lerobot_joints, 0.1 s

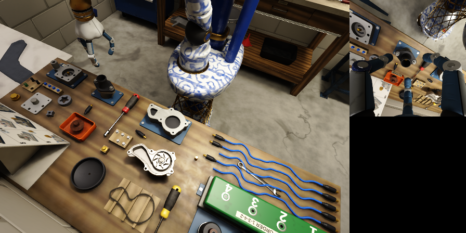R joints 18 13 -28 103 7 65 -140, 365 -279 190, 0 0 -100, -1 100 0, 74, tips 0 -44 146, 39 22 146, -39 23 147. Torso joints 516. Base. Camera 753 231 671, -50 -22 -84, -47 88 5
{"j1.pos": 18.1, "j2.pos": 13.5, "j3.pos": -28.4, "j4.pos": 103.4, "j5.pos": 7.1, "j6.pos": 65.0, "j7.pos": -139.6, "grip.pos": 52, "thumb_x.pos": 0.0, "thumb_y.pos": -44.4, "thumb_z.pos": 146.3, "index_x.pos": 38.9, "index_y.pos": 22.4, "index_z.pos": 146.2, "middle_x.pos": -39.0, "middle_y.pos": 22.6, "middle_z.pos": 146.7, "t1.pos": 516.4, "forward.pos": 0.0, "left.pos": 0.0, "turn_left.pos": 0.0}

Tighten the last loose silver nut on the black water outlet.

{"done": true}
